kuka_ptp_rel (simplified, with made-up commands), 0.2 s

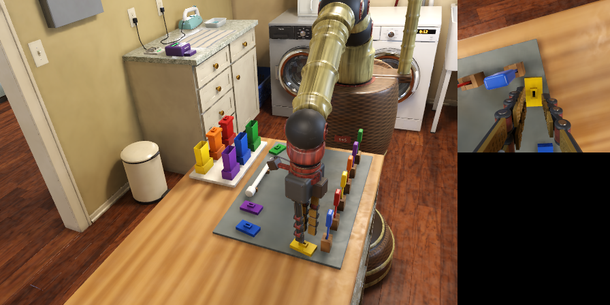R joints 1 58 11 46 -1 65 -74, 842 -19 69, -1 -1 -100, 96 -29 -1, 26. Torso joints 264. Base. Camera 1490 108 708, -77 -36 -53, -36 93 -10

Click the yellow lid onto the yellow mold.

PTP_REL {A1 -0.11, A2 0.48, A3 -0.05, A4 -0.40, A5 0.00, A6 -0.06, A7 0.10}
